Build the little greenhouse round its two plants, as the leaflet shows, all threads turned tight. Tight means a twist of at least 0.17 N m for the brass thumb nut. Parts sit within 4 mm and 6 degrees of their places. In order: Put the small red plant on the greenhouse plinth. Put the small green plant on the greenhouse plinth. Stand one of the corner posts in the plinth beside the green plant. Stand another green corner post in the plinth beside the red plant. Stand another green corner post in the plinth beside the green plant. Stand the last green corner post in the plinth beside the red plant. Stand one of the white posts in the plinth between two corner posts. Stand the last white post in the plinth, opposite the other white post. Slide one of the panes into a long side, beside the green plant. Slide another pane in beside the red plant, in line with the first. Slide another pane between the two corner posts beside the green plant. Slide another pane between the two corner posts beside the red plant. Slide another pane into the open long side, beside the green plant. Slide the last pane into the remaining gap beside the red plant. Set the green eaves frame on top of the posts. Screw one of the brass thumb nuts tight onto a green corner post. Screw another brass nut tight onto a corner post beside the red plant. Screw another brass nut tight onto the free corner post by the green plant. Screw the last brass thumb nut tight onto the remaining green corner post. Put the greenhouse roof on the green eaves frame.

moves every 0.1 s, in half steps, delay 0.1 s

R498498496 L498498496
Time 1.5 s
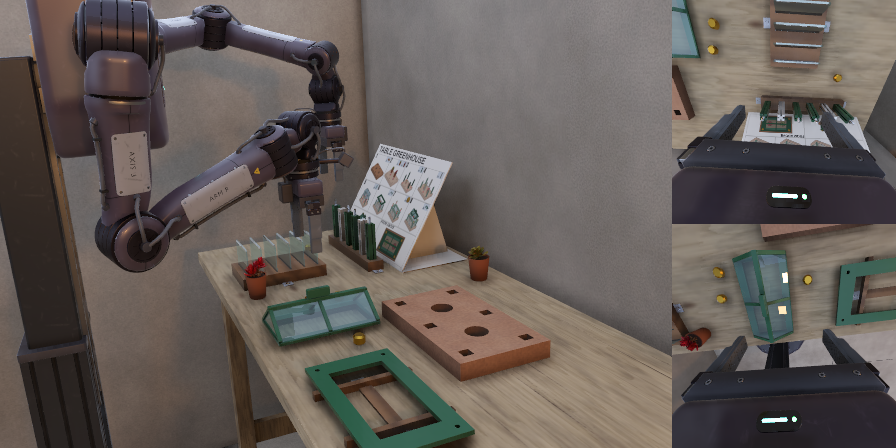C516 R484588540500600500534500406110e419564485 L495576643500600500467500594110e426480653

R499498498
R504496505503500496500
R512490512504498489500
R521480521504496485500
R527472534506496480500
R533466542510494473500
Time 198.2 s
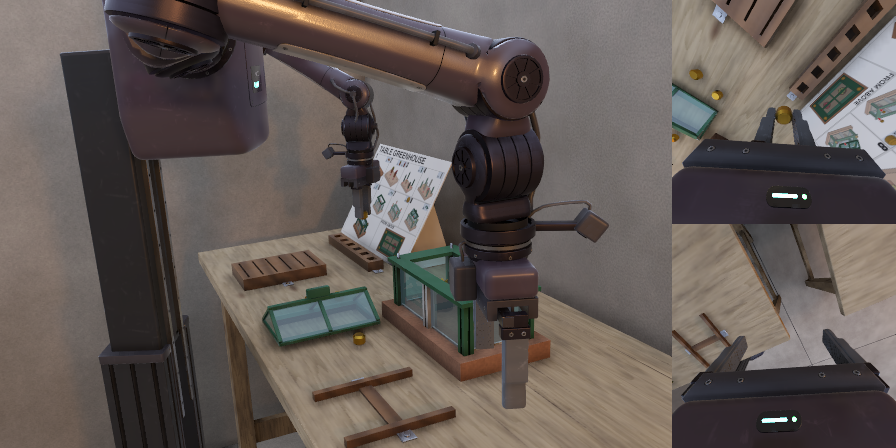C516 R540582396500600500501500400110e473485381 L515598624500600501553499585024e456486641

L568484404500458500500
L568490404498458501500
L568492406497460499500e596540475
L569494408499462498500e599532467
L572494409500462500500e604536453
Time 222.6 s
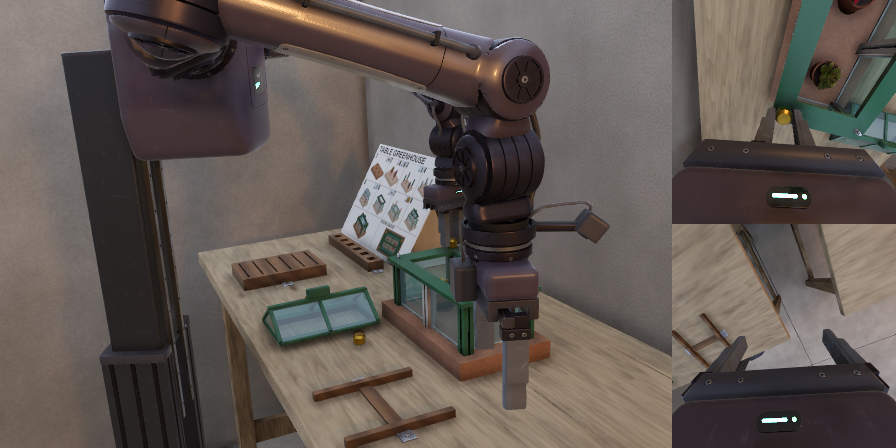C516 R540582396500600500501500400110e473485381 L558601568500600500410500456024e515491614

L498498501500606500510
L498498501500566500500
hold
hold
L497500504
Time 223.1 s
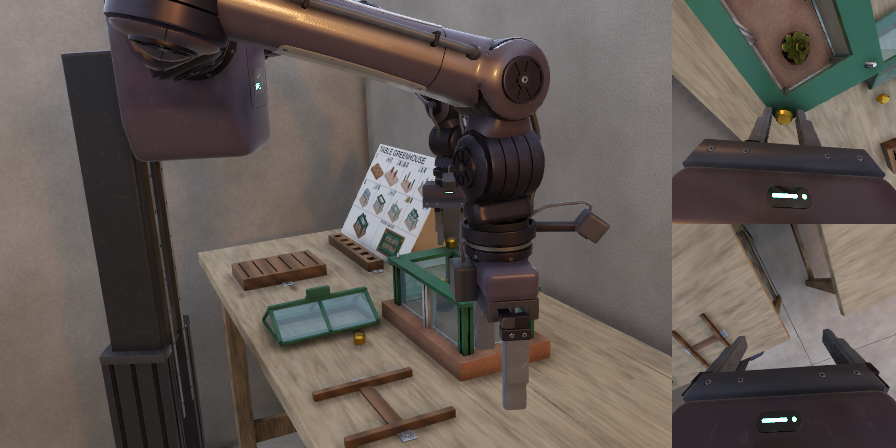C516 R540582396500600500501500400110e473485381 L558601568500600500404500528034e517487612

hold
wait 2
L496500502498452501500e501506497
L496500502498402501500
L498498501500386500500
L497498504500386500500
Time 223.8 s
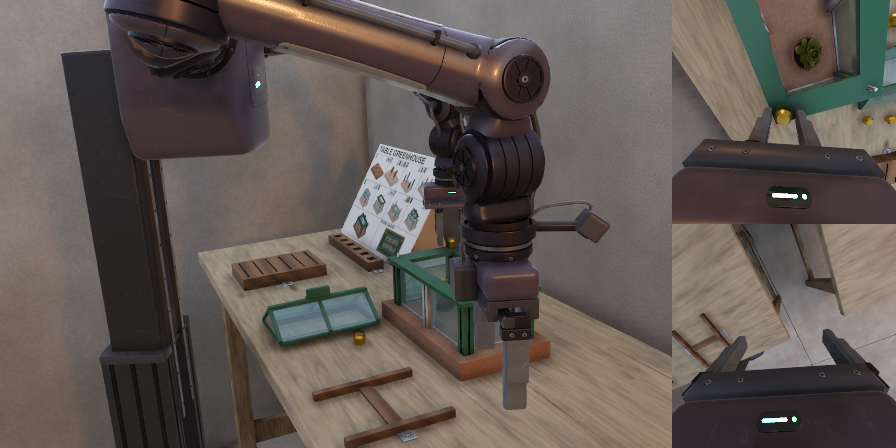C516 R540582396500600500501500400110e473484381 L557602568499600500402499480034e516490613

L499498503499384498500
L498500501500384500500
L498500501500384500500e498516501
L498498501500386500500
L498498501500386500500
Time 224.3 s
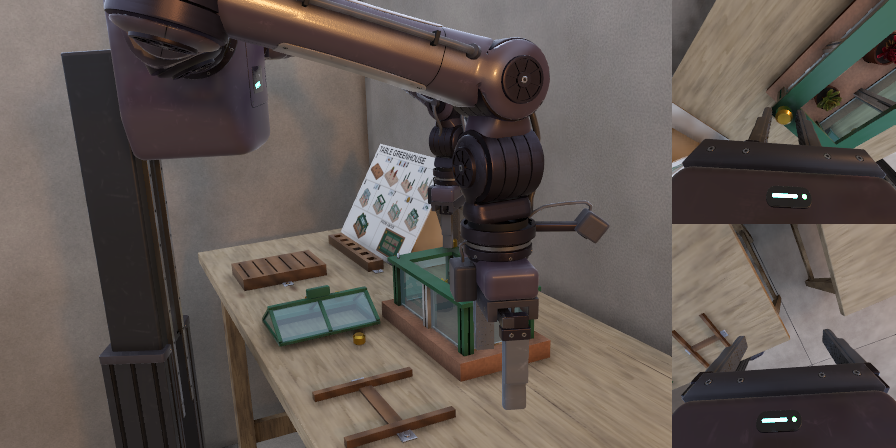C516 R540582396500600500501500400110e473485381 L558601568500600500474500403034e513496616

L497500504500384500500
L496500502500384500500
L496498502500384500500e502516495
L498498501500384500500
L499500503500386500500
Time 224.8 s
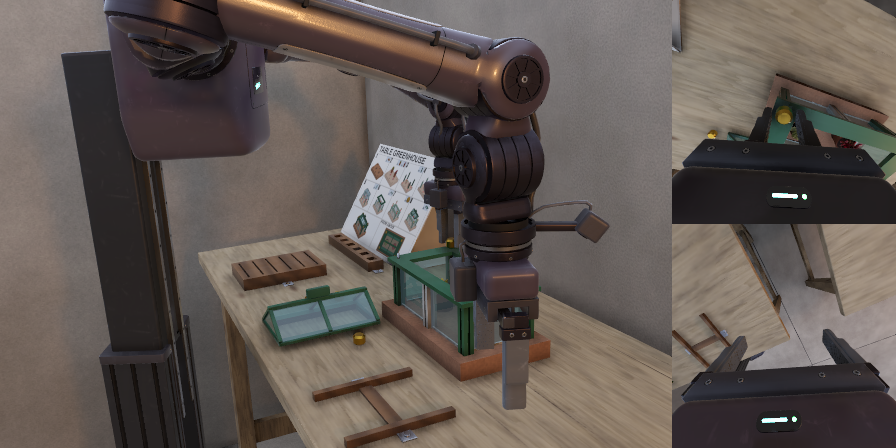C516 R540582396500600500501500400110e473484381 L558601568500600500575500434034e511501617

L496500502500386500500
L496498502500384500500
L498500501500384500500e502512495
L498500501500386500500
L498498501500386500500
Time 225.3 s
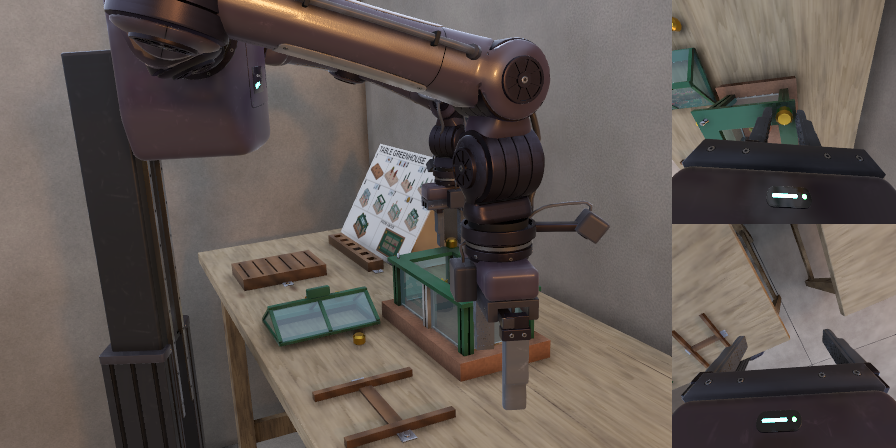C516 R540582396500600500501500400110e473484381 L558601568500600500593500538034e510505617

L496498502500384500500
L496500502500384500500
L499500503500384500500e500512496
L498498501500386500500
L498498501500394500466
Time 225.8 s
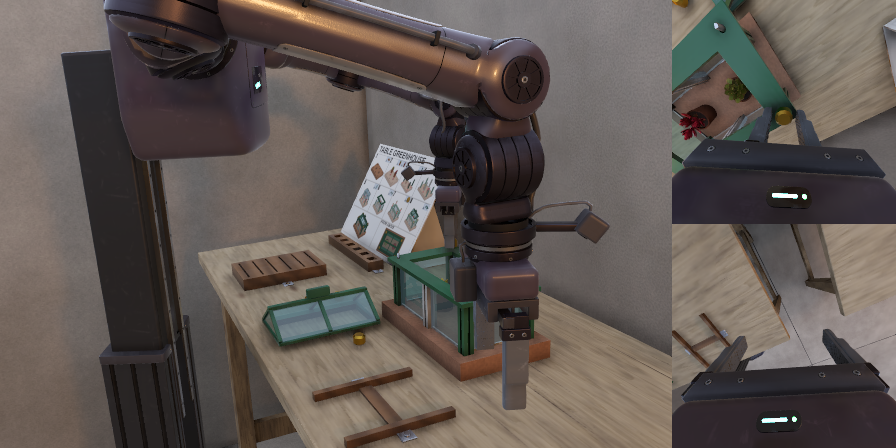C516 R540582396500600500501500400110e473484381 L558601568500600500507500600034e508509617

L496500502500434500500
L496500502500478500500
hold
hold
hold
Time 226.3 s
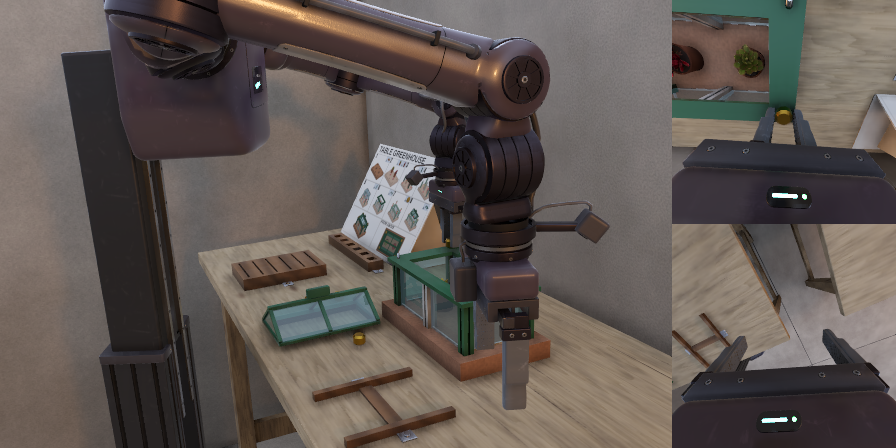C516 R540582396500600500501500400110e473484381 L557601568499600500467499594024e508511617

hold
hold
L498498501497546499500
L498498501497594499500e508484498
L498498501500608500500
L498498501500608500500
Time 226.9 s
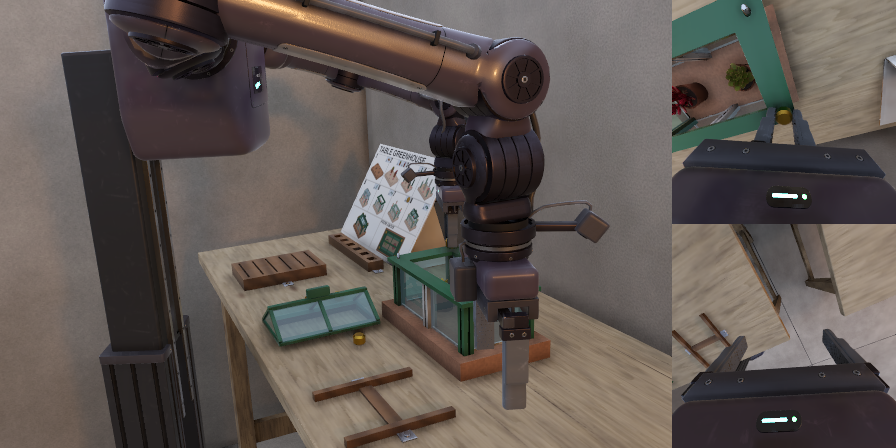C516 R540582396500600500501500400110e473484381 L557601568499600500523500597024e509508617

L498498501500610500500
L498498501500610500500
L498498501500608500500e509484496
L496498502498610501500
L496498502498610501500
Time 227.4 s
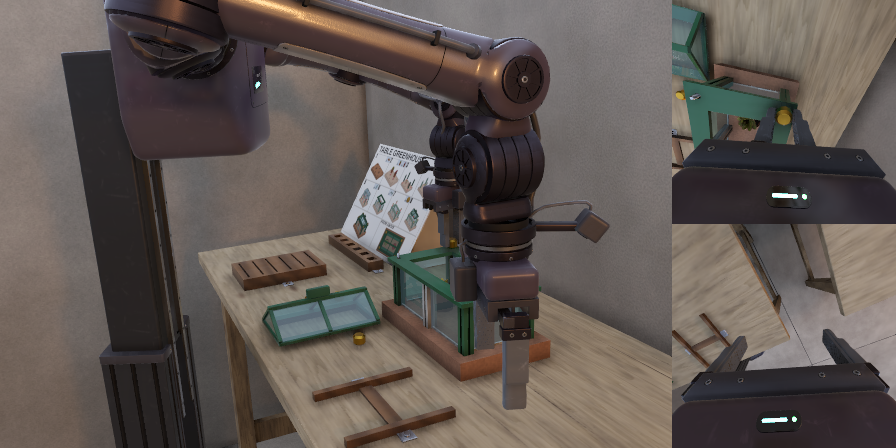C516 R540582396500600500501500400110e473484381 L558601568500600501596500529024e510505617

L496498502500610500500
L498498501500610500500e512484492
L498498501500610500500
L496498502500608500500
L496498502500608500500e510484493
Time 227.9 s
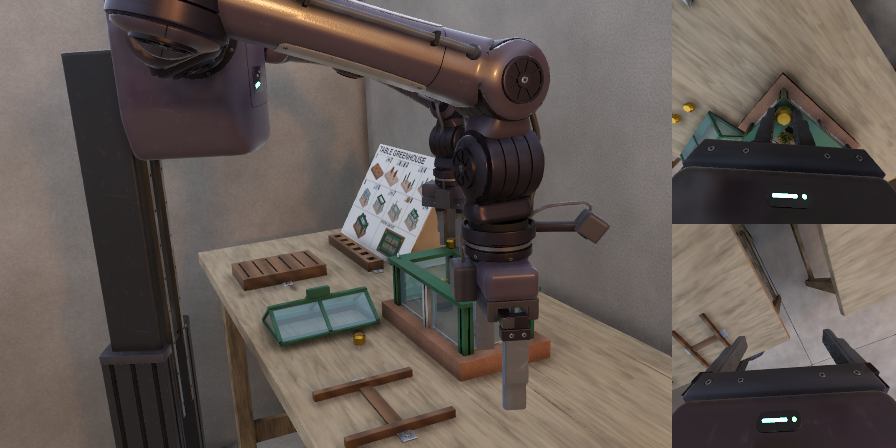C516 R540582396500600500501500400110e473484381 L558602568500600500572500431024e511501617

L496498502500610500500
L496498502500610500500
L498498501500610500500e513480490
L498498501500610500500
L496498502500610500500
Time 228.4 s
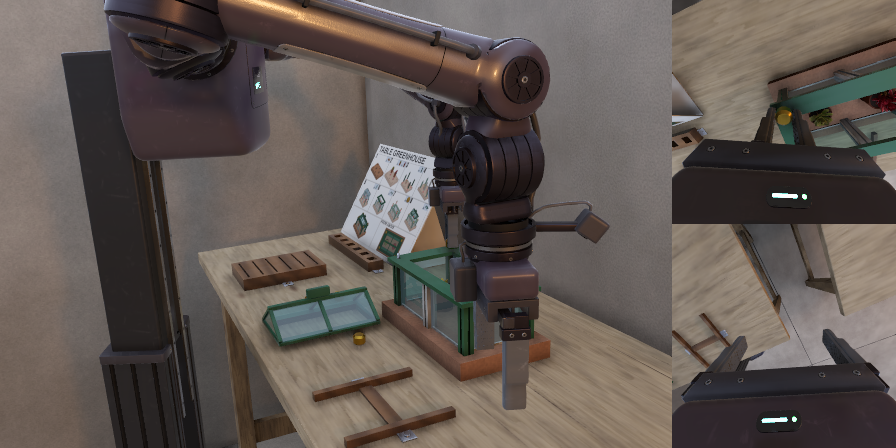C516 R540582396500600500501500400110e473485381 L558602568500600500476500403024e513495616

L496498502500610500500
L496498502500610500500e512480488
L496498502500602500510
L496498502500564500505
hold
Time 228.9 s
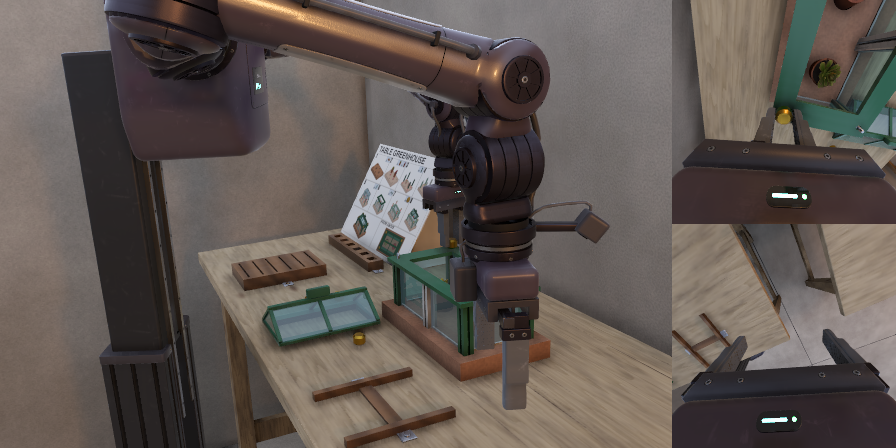C516 R540582396500600500501500400110e473485381 L558602568500600500409500458024e515491614

hold
L498498501500502500471
hold
L498500501
hold
L498500501500506500500
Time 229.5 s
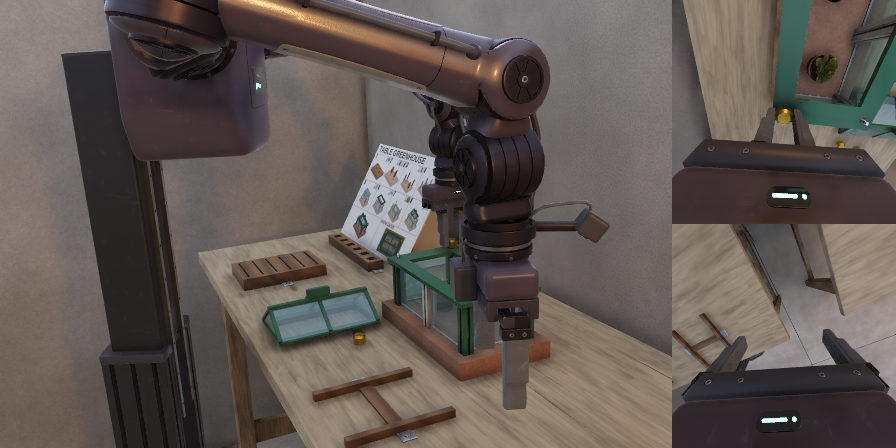C516 R540582396500600500501500400110e473485381 L558601568500600500408500460024e515491614

L498500501499538498500
L498500501499574498500
L496500502500590500500e511482486
L496498502500586500500
L496498502500552500500
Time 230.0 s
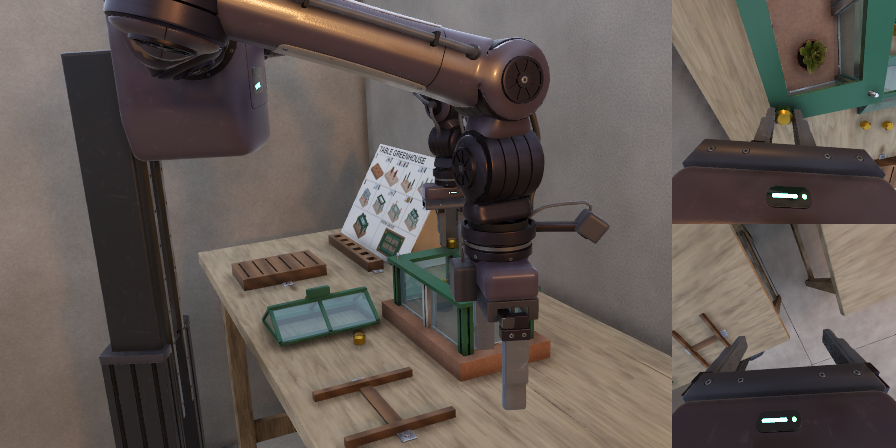C516 R540582396500600500501500400110e473485381 L558602568500600500400500505024e516488613

L496498502500518500500
hold
L496498502500502500500
hold
L496498502500502500510
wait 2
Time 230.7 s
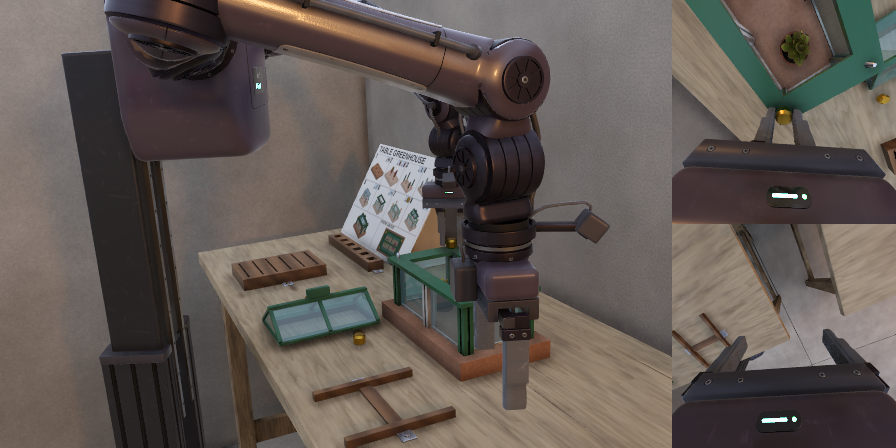C516 R540582396500600500501500400110e473485381 L558602568500600500404500528024e517487612

hold
L499498503500500500500
L499500503
hold
hold
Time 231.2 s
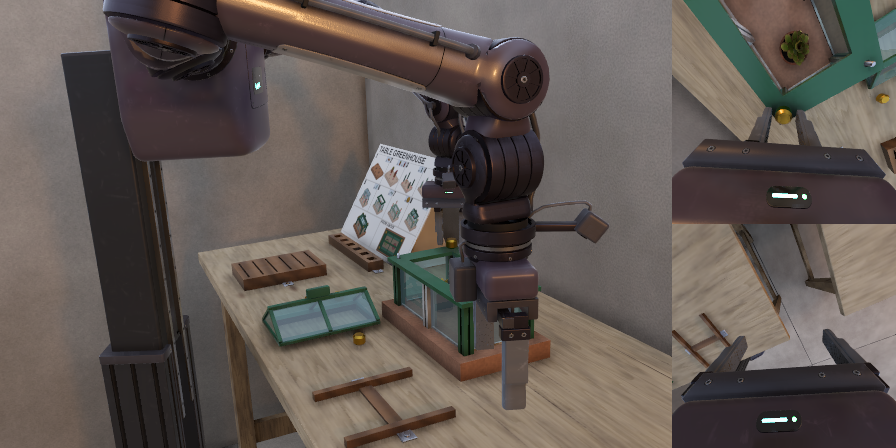C516 R540582396500600500501500400110e473485381 L557602568500600500404500528034e517487612

hold
L496478502
L492456502500498500508
L471444505500486500500
L441444510500472500500
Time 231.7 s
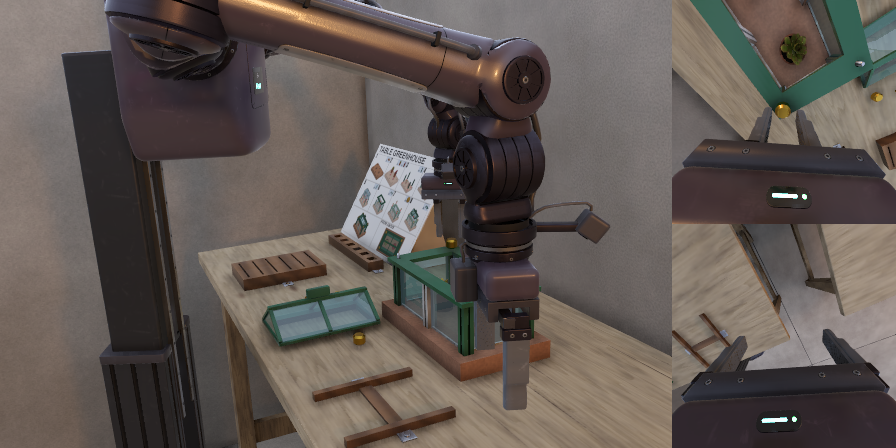C516 R540582396500600500501500400110e473485381 L555594568500600500403500524034e514483615

L413462521500456500500e441502559
L393484531500442500500e427518565
L385510537500434500500
L385528537500432500500
L388538535500432500500e414538543
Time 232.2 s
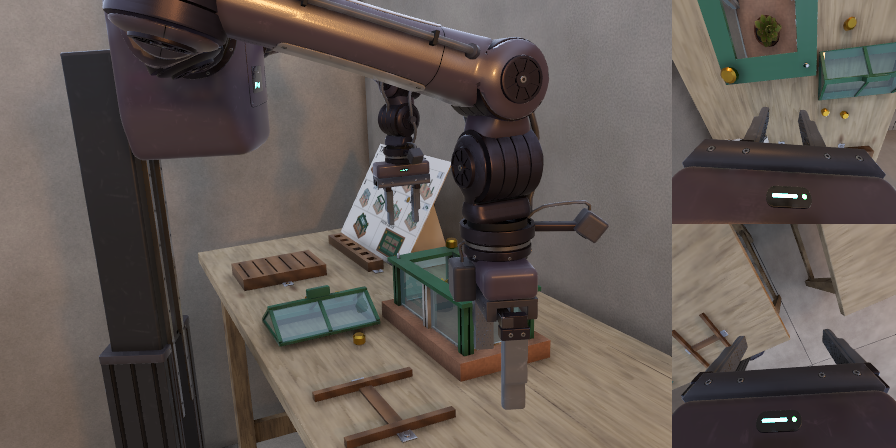C516 R540582396500600500501500400110e473484381 L527592576500600500405500470042e493488632

L391544531500430500500
L391550527498430501500
L393554522498430501500
L396558518500430500500
L399562515500432500500
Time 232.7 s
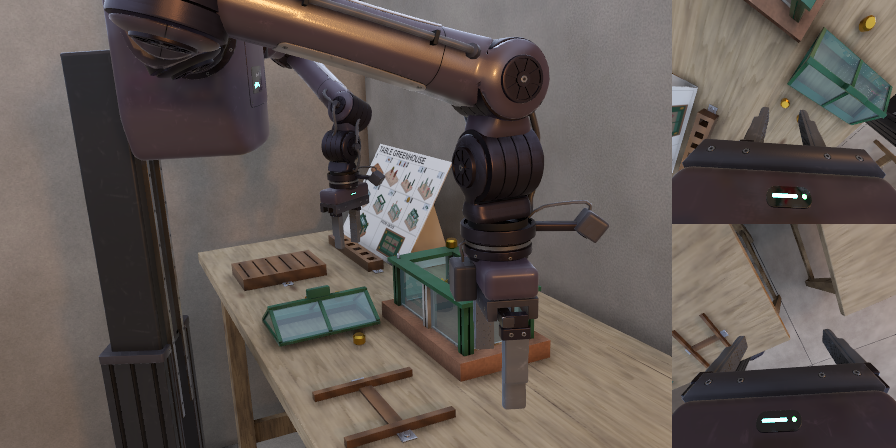C516 R540582396500600500501500400110e473484381 L497606583500600500445500416042e470494640

L407570509500438500500e471512500
L419574507500446500500e496520497
L444566504500462500500e515526495
L472550502500482500500e520526495
L491526500
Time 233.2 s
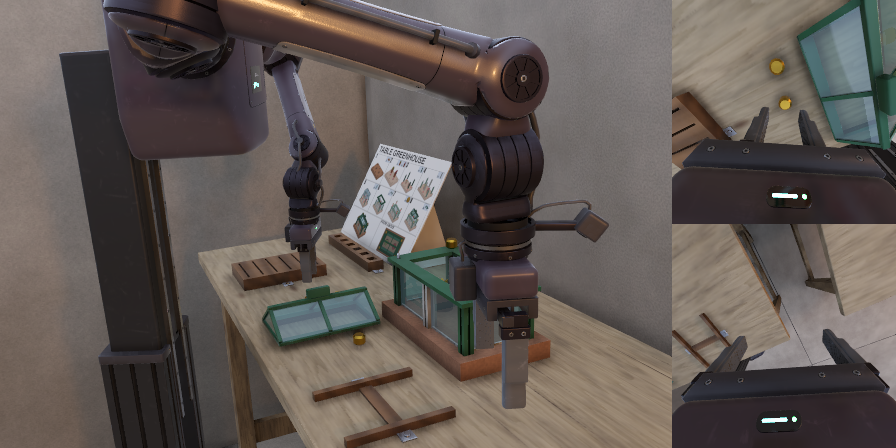C516 R540582396500600500501500400110e474484381 L480624585500600501485501401042e469500639

L495508498
L497500499
hold
L498502501
L498518501
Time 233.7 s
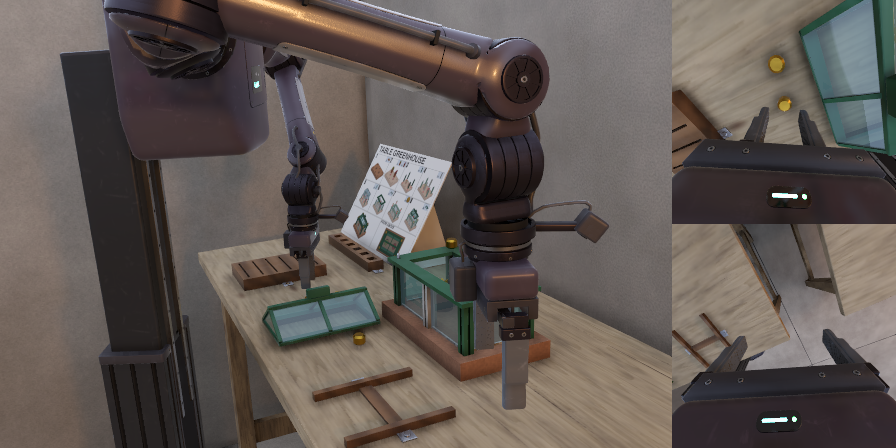C516 R540582396500600500501500400110e473484381 L479625585500600500485500401042e470500639

L500536500
L500544500497500499500
L500540500
L496524502500500500500
hold
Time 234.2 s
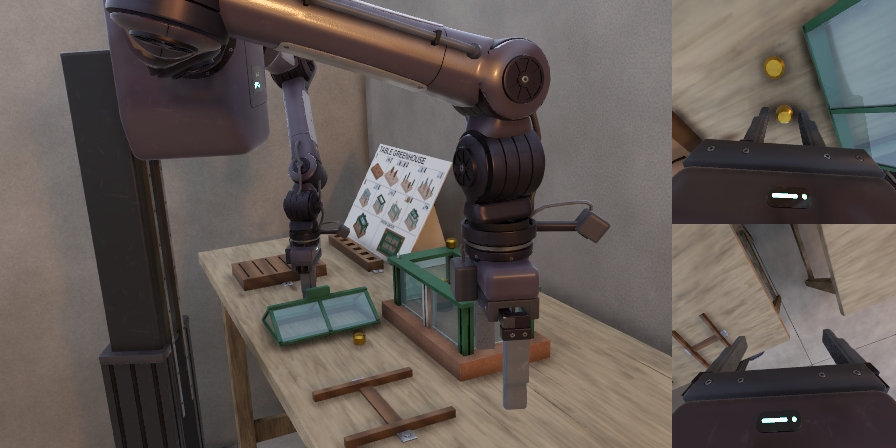C516 R540582396500600500501500400110e474484381 L480635584500600499485499401042e475506637

hold
L497498499500500500460
L498500501500500500460
L500500500500500500460
hold
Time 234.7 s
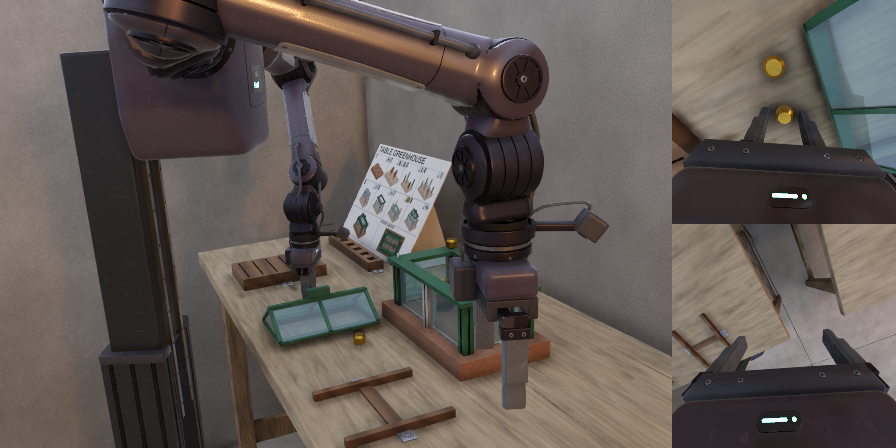C516 R540582396500600500501500400110e473484381 L479635584500600500485500401042e475507636

hold
L498500501500500500469
hold
hold
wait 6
L503480496499494498500
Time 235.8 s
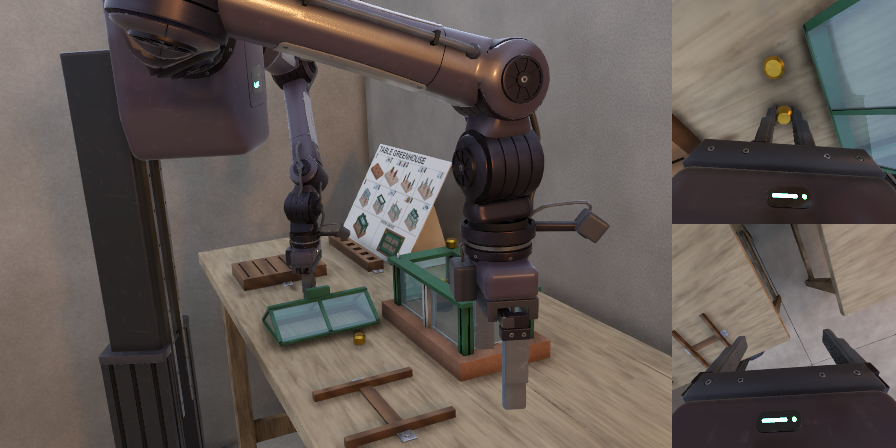C516 R540582396500600500501500400110e473484381 L480635584500600500485500401024e476507636

L510456493500484500500
L526432481500464500500
L543416469500446500500
L555412461500436500500
L560416458501432502500
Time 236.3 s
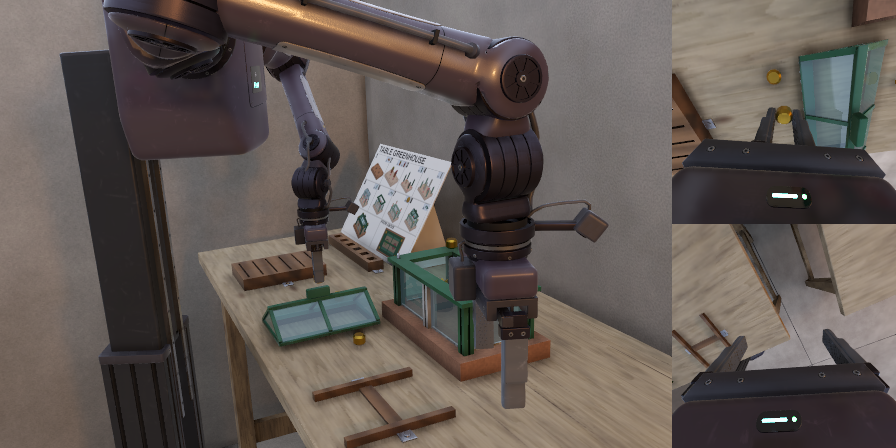C516 R540582396500600500501500400110e473484381 L489616578501600499524499403024e473501638

L564422457501430502500
L565426460503428501500e568508479
L567432460503428501500e578504474
L572436455500430500500e578502468
L577444453500430500500e581500460
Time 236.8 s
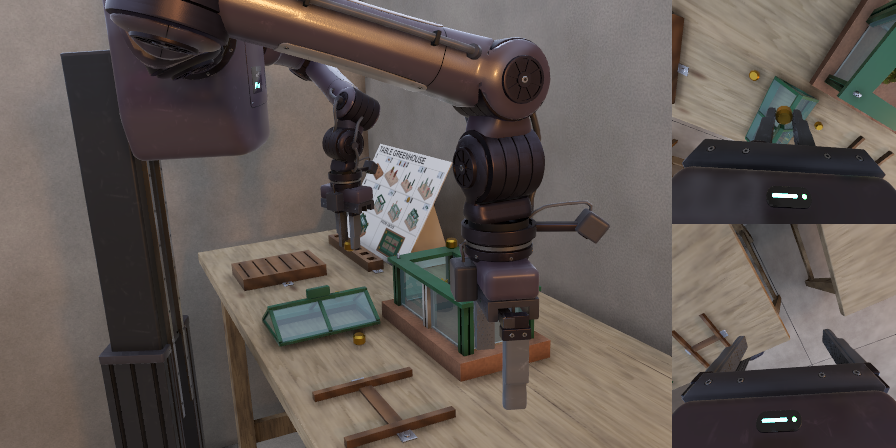C516 R540582396500600500501500400110e473484381 L506598567500600500575500434024e485502634

L583450450500428500500e588484452
L589460449500428500500e593460443
L594470447500430500500e590448433
L599480442500430500500e582454426
L601488442500430500500e574466419
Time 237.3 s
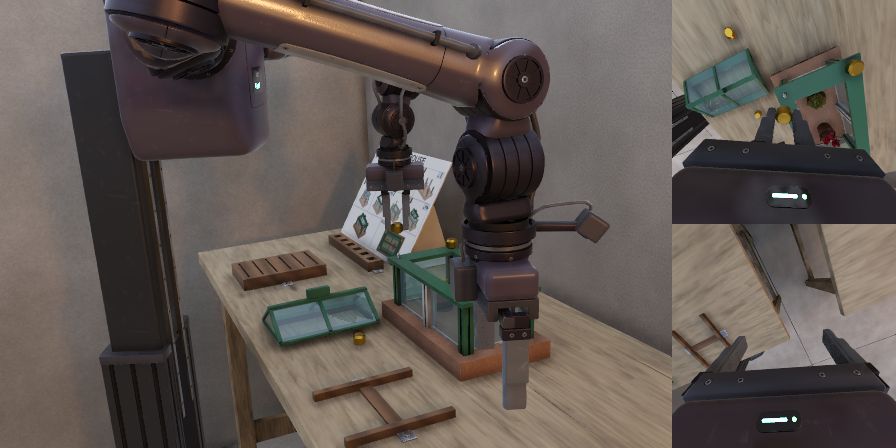C516 R540582396500600500501500400110e473484381 L534586550499600501600501503024e513492616

L599496438499430498500e565486417
L595504435499430498500
L592508432499430498500
L584514430500430500500
L579518428499430498500e538508394
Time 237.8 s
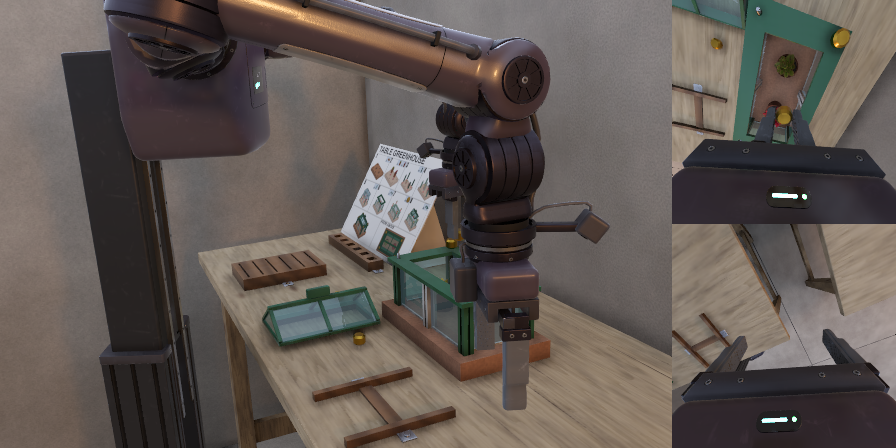C516 R540582396500600500501500400110e473484381 L559587533499600501581500559024e526492597

L573520426499430498500e529510389
L570522427499432498500e518526388
L561528432499436498500
L542528449501450497500
L524528471499468498500
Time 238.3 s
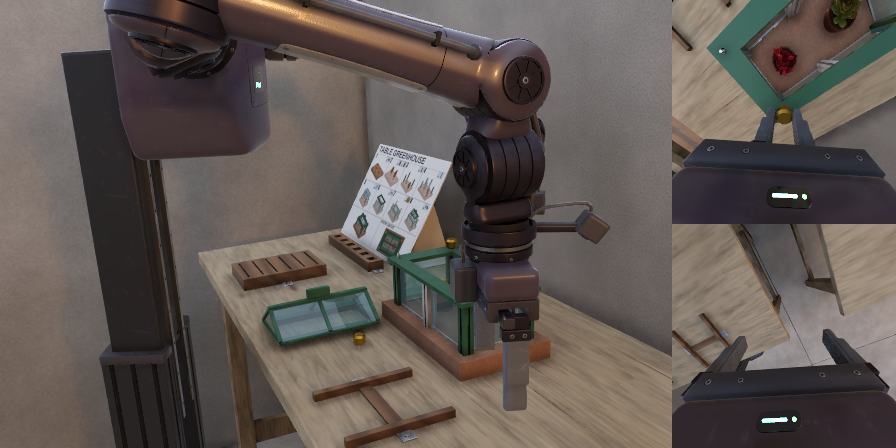C516 R540582396500600500501500400110e473484381 L579595511499600500526500597024e532500562

L511516490499486498500
L501504502
L495500504500500500500
hold
hold
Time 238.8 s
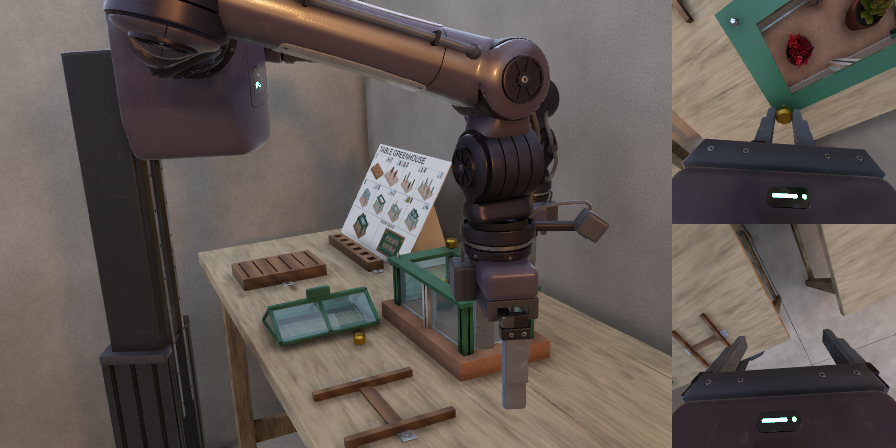C516 R540582396500600500501500400110e473484381 L581597510499600500519500598024e531502558

hold
hold
L495496504
hold
L495496504
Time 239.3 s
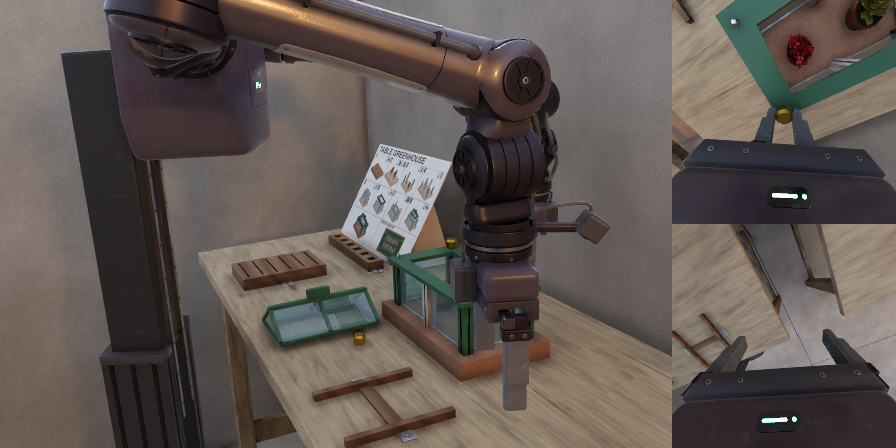C516 R540582396500600500501500400110e473484381 L581597510499600500520500598024e531502558

L495498504
hold
hold
L495500503
L495504504
L497508504
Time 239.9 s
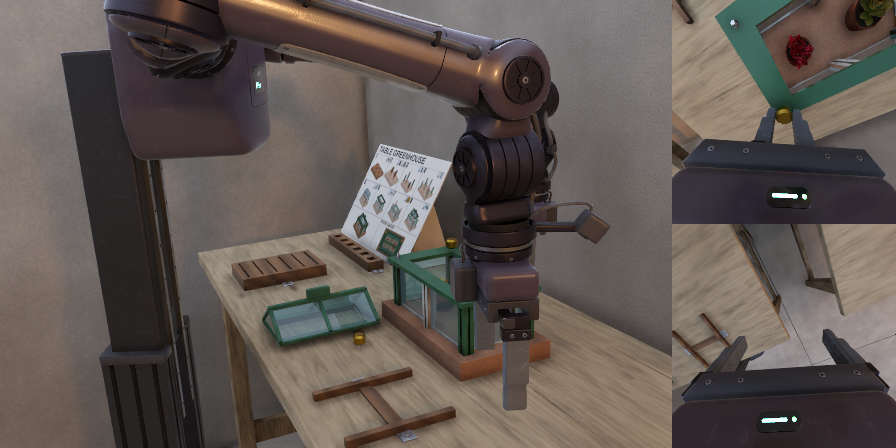C516 R540582396500600500501500400110e473484381 L581598510499600500520500598024e531502559

L497510504
L496508502
L496508502
L496506502
hold
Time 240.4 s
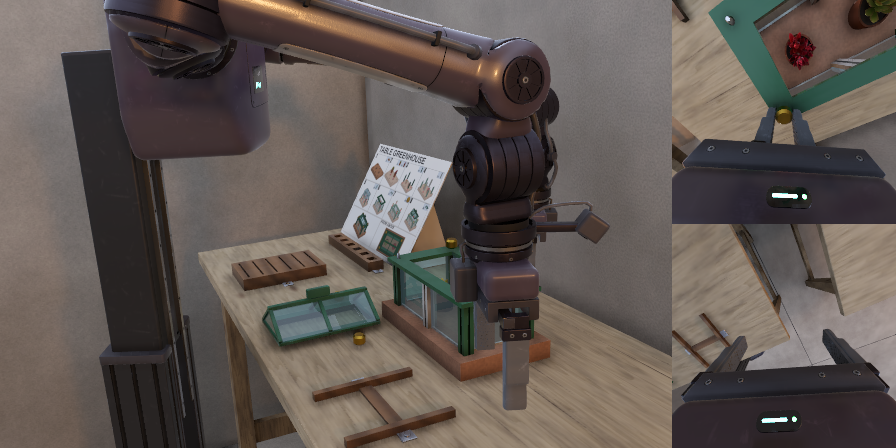C516 R540582396500600500501500400110e473484381 L581601510499600500520500598024e531503557

hold
L495502504500546500500
L495502504500592500500
L495502503500608500500
L496500502500610500500e500476482
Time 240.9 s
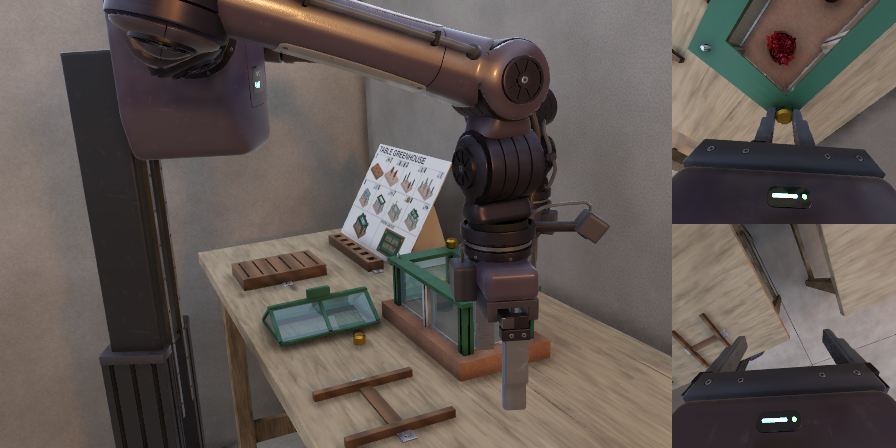C516 R540582396500600500501500400110e473484381 L581601510500600500560500580024e531502557

L496500502500612500500
L496500502500610500500
L495500504500608500500
L495500504500610500500
L495500504500610500500e497502495
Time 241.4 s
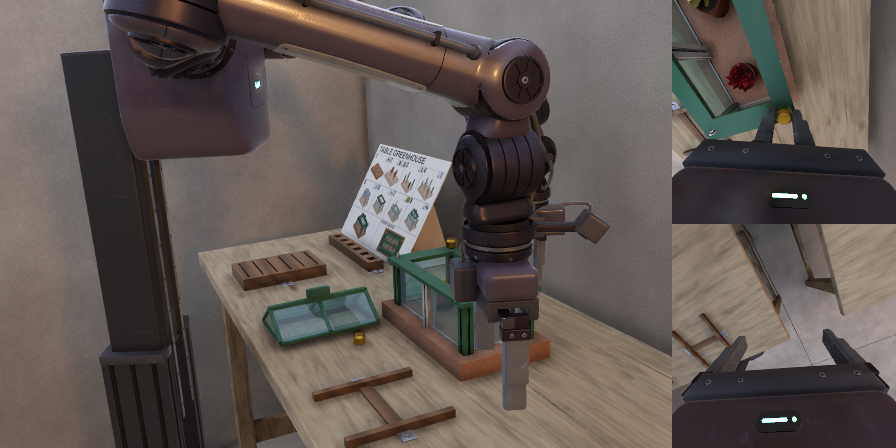C516 R540582396500600500501500400110e473484381 L581601510500600501597500476024e532493554

L496500502500608500500e497512495
L496500502500608500500e498506492
L496500502500610500500e498502490
L497500504500610500500e498504492
L497500504498610501500e498506496
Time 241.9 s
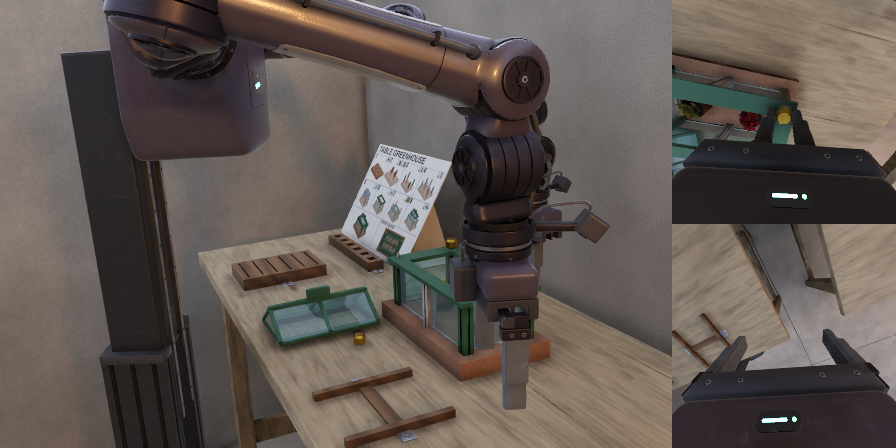C516 R540582396500600500501500400110e473484381 L581601510501600501528501404024e532494555

L497500504498608501500e498506496
L496500502500608500500e498506492
L496500502500610500500e497508493
L496500502500610500500e497508493
L497500504498608501500e498504492
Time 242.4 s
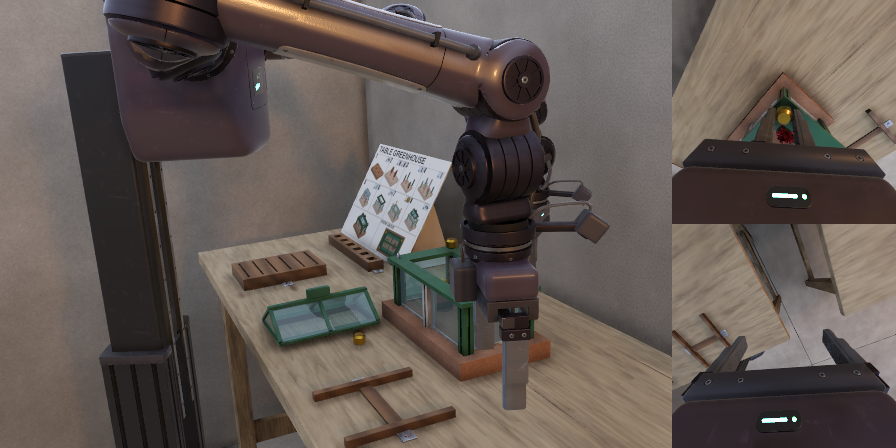C516 R540582396500600500501500400110e473484381 L581601510500600500430500428024e532494555

L496498502498608501500e498502492
L496498502500610500500e498504490
L496498502500610500500e498506490
L496498502498610501500e497506493
L496498502498602501510
